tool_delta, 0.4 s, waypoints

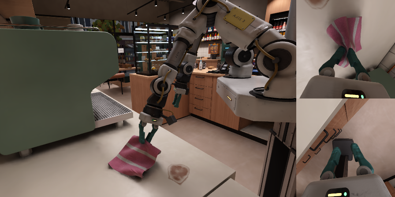R 137 266 795, -25 97 -1, -6 0 100, 26. L -24 287 475, -32 91 -28, -82 -41 -40, 3. Camera 364, -1 28 96, 100 5 0

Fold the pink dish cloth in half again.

R500500500 L498443511482499499503
